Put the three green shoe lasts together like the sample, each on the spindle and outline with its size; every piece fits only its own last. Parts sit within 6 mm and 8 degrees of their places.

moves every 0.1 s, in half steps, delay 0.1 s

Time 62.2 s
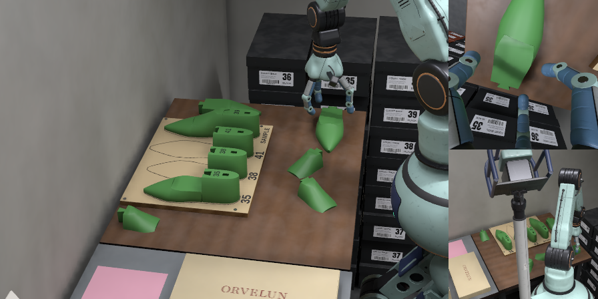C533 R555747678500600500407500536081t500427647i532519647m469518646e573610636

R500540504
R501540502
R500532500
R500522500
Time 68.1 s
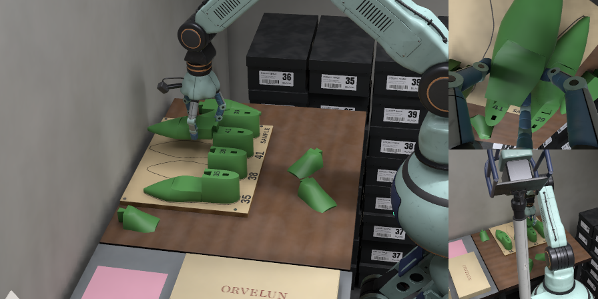C533 R477741652497600505532497595059t500447647i523519649m476519648e541626620

R500538500
R500538500
R499532498
R499522498
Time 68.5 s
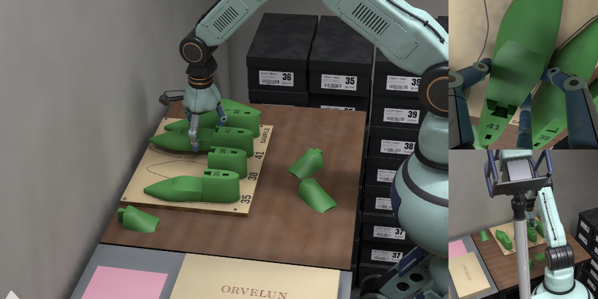C533 R477750652497600505531496595059t500447647i523519649m477519648e538630621

R502514499
hold
R500502500
hold
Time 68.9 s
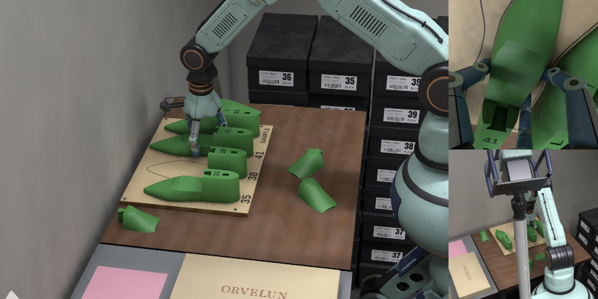C533 R477754651497600505531497595059t500447647i523519649m477519648e537632622

hold
Rt500493500i515509501m485509501
Rt500490500m484509501
Rt500487499i516509500m483510500
Rt500492499i514508498m484509498
Rt500502500i506503499m485508498
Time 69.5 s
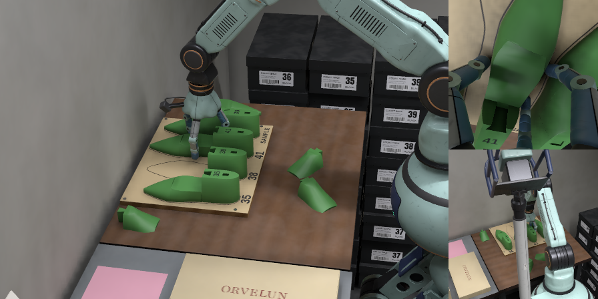C533 R477754651497600505531497595084t500438647i535526649m464526649e537632622

Rt500507501m494503499
Ri496498500m504498500
Rt500504500i492496500m508495501
Rm508496501
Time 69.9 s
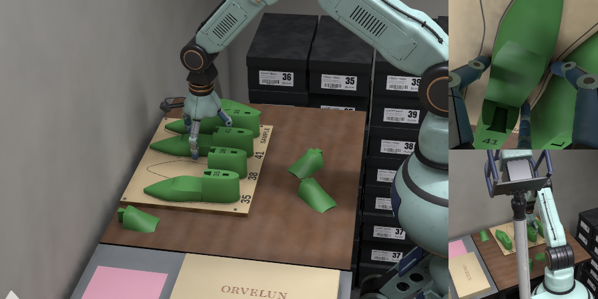C533 R477754651497600505531497595094t500441647i541529648m454532648e537632622

Ri499497500m503496500
Rt500501500i504498499m500497499
Rm498497498
R500496500i504499499
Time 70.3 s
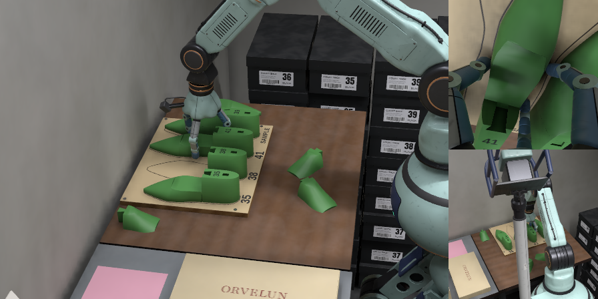C533 R477754651497600505531497595083t500443646i535525648m460527648e537632622

R499472498
R499444498
R501416504
R503402518497496499500i501500499
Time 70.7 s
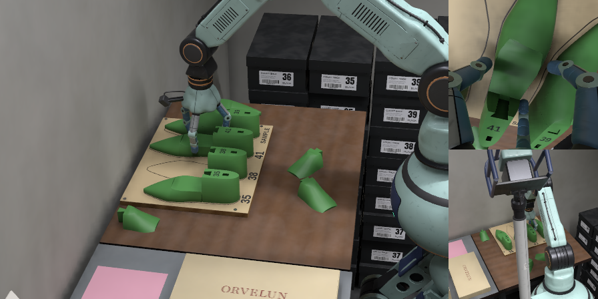C533 R477748651496600505531497595085t500444647i540524647m459525647e539629620

R510428558497490499500
R519462602497484497500
R522492625497482497500
R524506628497482497500
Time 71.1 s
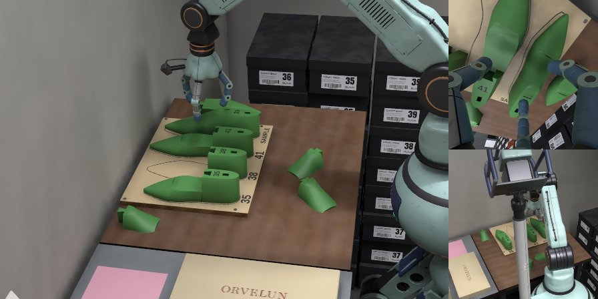C533 R479732663497600503524498597085t500444647i541524646m458525647e545624624

R525518626499482496500
R525528621499482498500
R522542608499484498500
R516552584499488498500
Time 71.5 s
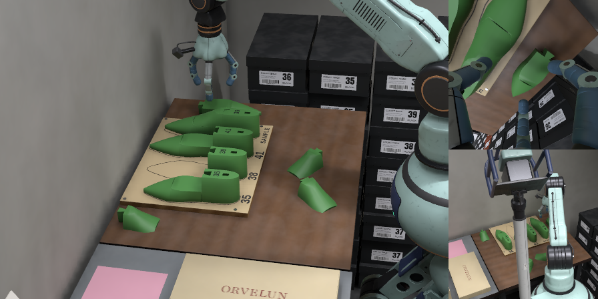C533 R485735691499600500510500599085t500444647i541524646m458525647e545636640

R509554550
R504544522502498499500
R501526508
hold
